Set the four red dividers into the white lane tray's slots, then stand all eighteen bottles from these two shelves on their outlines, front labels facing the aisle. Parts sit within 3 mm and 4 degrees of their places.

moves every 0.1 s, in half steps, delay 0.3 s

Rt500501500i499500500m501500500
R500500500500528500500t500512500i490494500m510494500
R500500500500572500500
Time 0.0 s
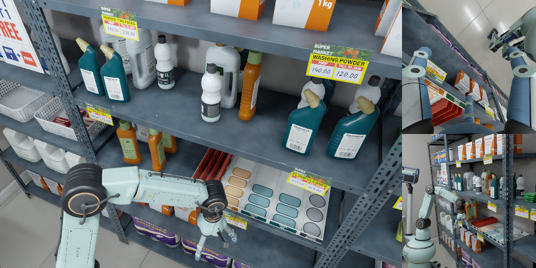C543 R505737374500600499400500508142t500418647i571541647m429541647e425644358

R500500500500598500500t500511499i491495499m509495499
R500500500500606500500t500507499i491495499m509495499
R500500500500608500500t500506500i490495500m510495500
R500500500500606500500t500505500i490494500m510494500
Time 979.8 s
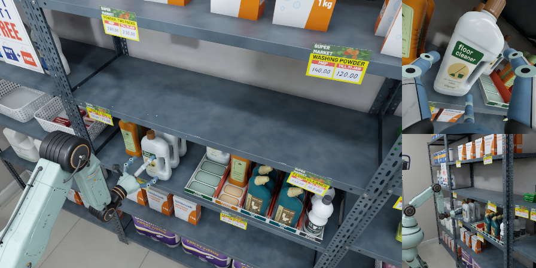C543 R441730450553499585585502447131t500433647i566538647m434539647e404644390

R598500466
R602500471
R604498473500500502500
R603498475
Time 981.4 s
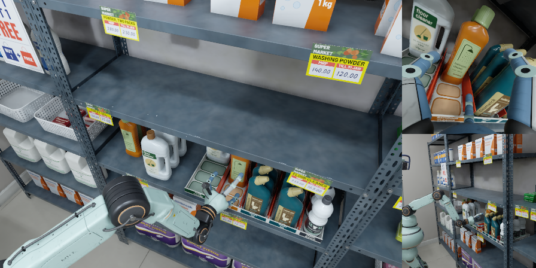C543 R526729430554500584584502446131t500433647i566538647m434539647e448657359

hold
hold
hold
Rt500494500i497498500m503498500
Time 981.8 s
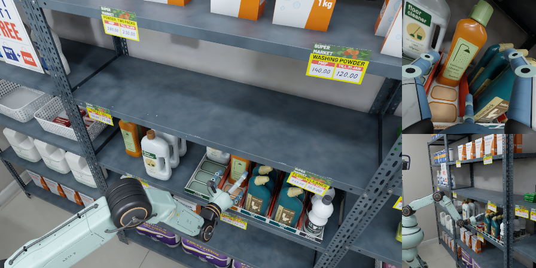C543 R529729431554500584584502446131t500433647i566538647m434539647e449659359

hold
Rm503498500
Rt500499500
hold
hold
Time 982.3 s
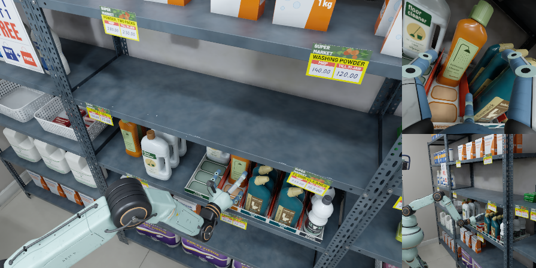C543 R529729431554500584584502446130t500427647i563537647m437537647e449659359

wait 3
R512500519
R524500541500498500500
R528502553
R532502556
R530500554500500502500
R529500547
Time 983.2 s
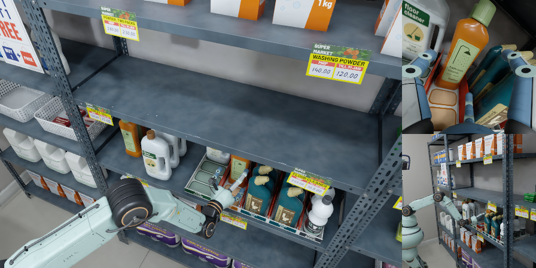C543 R531729436554500584584502446129t500427647i563536647m437536647e449662361

R526498541500500500500
R521500532
R510500517
R502500504
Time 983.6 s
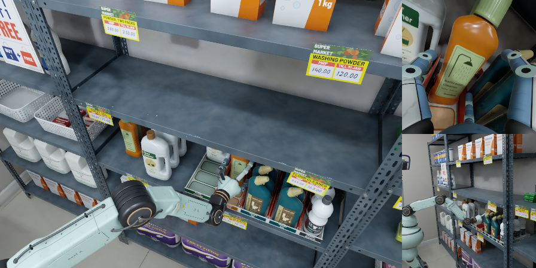C543 R538729447553501585585503447129t500427647i563536647m437536647e449670365

R500500500
hold
Rt500508500i493496500m508495500
Rt500516502i486492502m515491502
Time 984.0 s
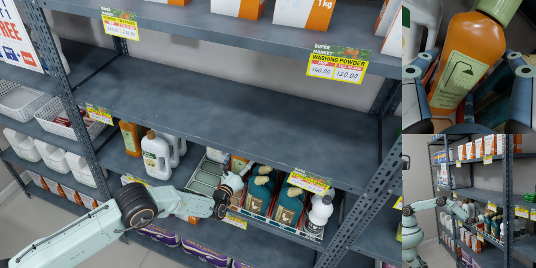C543 R541729452553500585585502447129t500427647i563536647m437536647e450674366

Rt500516502i486492502m515491502
Rt500514500i487493500m513493500
Rt500513500i490494499m510494499
Rt500515500i490493499m511492499
Rt500520499i489490498m511489498
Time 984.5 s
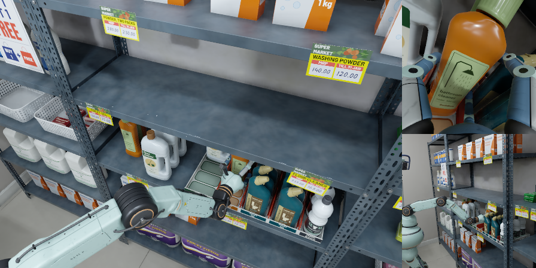C543 R541729452553500585585502447105t500439648i553530648m449530648e450674366

Rt500524498i488487498m512486498
Rt500527497i488485498m512485498
Rt500530497i490486499
hold
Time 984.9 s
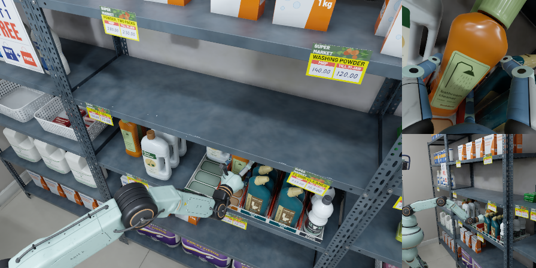C543 R541729452553500585585502447096t500441648i546529647m454529647e450674366

hold
R500494500
R500488500
R500488500
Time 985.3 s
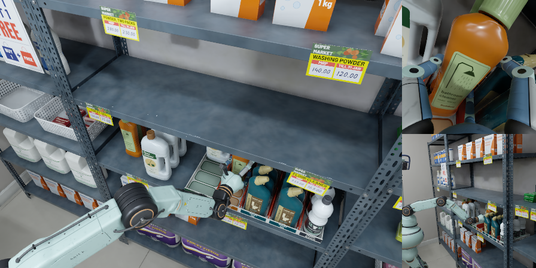C543 R541729452553500585585502447094t500443648i545529647m455529647e450674366

hold
hold
hold
hold
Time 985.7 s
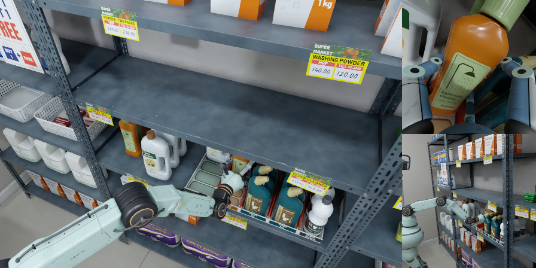C543 R541728452553501585585502447094t500444648i544530647m454530647e449673366

hold
hold
R498494496
R497490494
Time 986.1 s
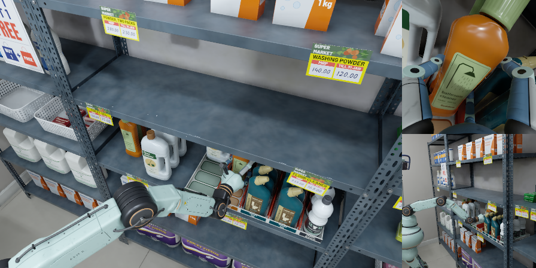C543 R541728452553501585585502447094t500444648i544530647m454530647e449673366

R493486489500500498500
R490480483
R485474470
R480470460
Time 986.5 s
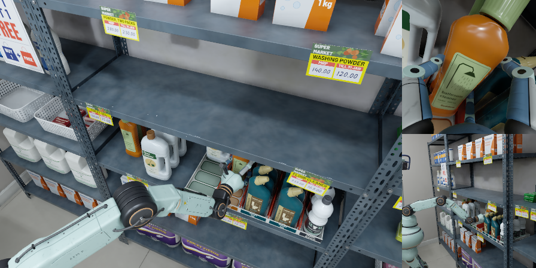C543 R541727451553501585585502447094t500444648i544531647m454530647e449672366

R479470455
R479470453
R474468459
R467468468
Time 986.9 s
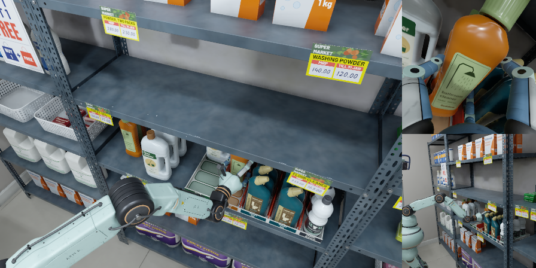C543 R538722445553500585585501447094t500444648i544531647m454530647e448663363

R458468481502498500500
R446472494
R433480503
R425486504
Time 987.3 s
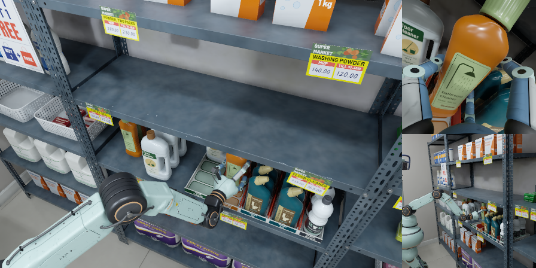C543 R533717437553500585585501447094t500444648i544531647m454530647e445652359

R421492505500498500500
R419500505
R415504507
R407506506500498500500
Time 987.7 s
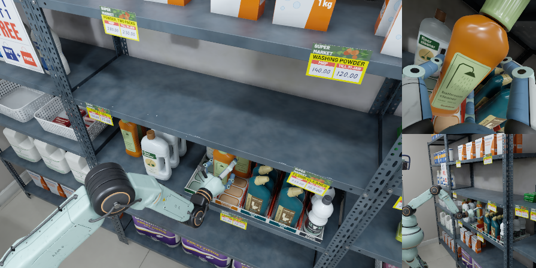C543 R518712436553499585585502447094t500444648i544531647m454530647e439643359

R399510505
R395512507
R392512508502498500500
R392512508
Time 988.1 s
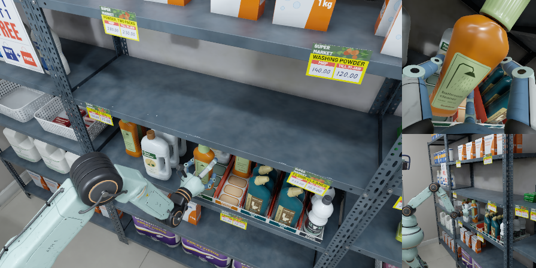C543 R502712437552499585585502448094t500444648i544531647m454530647e431637363

R392512510500498500500
R392512512
R396512517500498500500
R399512523
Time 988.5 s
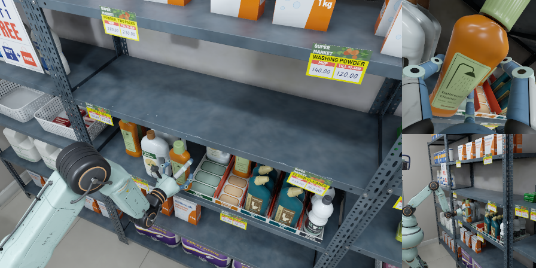C543 R476716438551499586586502449094t500444648i544531647m454530647e423634369

R402512532
R401512539
R402512546
R406510550500498500500
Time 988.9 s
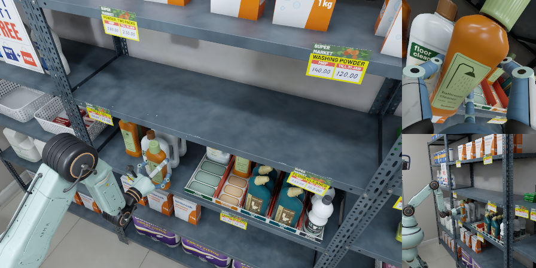C543 R452719442551499586586502449094t500444648i544531647m454530647e412634378

R417510557
R427508564502498502500
R434508573
R439506580500498500500
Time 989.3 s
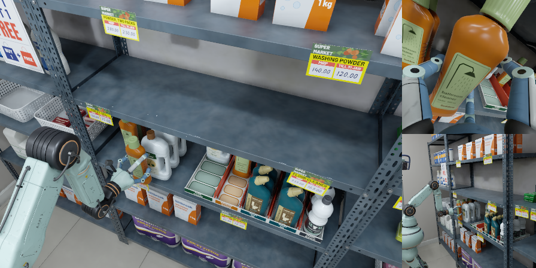C543 R431722452550499587587502450094t500444648i544531647m454530647e396637387

R445506582
R453506579
R465510561
R478514538
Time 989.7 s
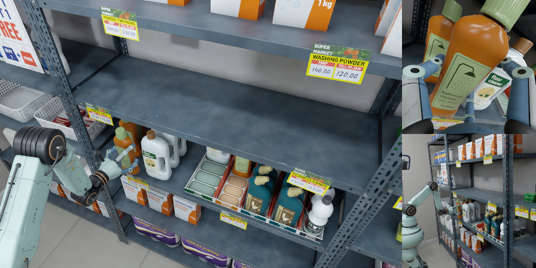C543 R416724469550499587587502451094t500444648i544531647m454530647e384641394

R490518517
R498518504
R500512498
hold
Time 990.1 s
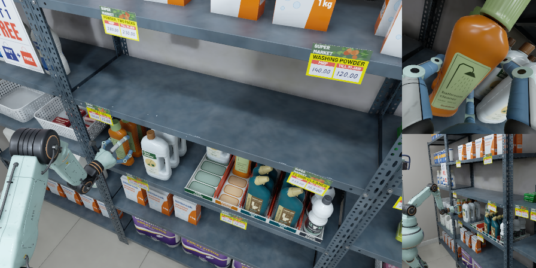C543 R408727482549499587587502451094t500444648i544531647m454530647e378646398

hold
hold
hold
hold
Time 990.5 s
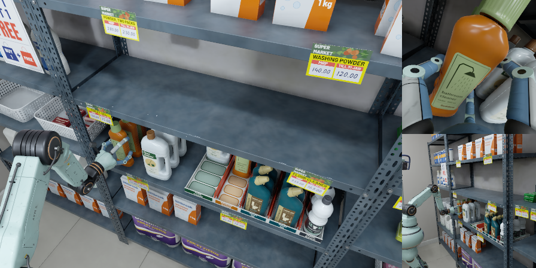C543 R408729483549499587587502451094t500444648i544531647m454530647e377649399

hold
R500500500
R500502500
hold
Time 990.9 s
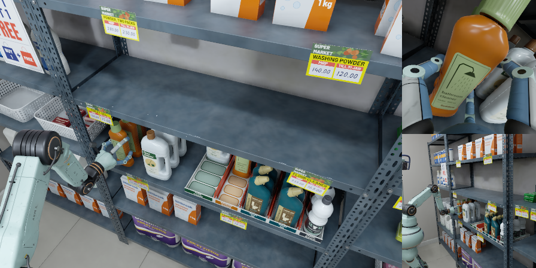C543 R408729483549499587587502451094t500444648i544531647m454530647e378649399

hold
hold
hold
hold
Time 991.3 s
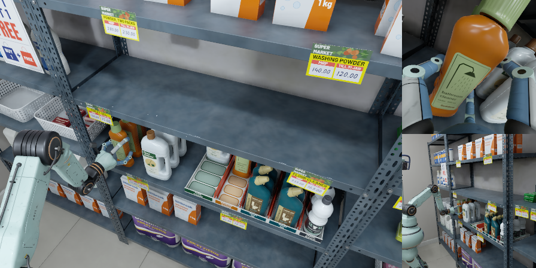C543 R408730483549499587587502451094t500444648i544531647m454530647e378649400

R500502498
R500504498
hold
R500504500
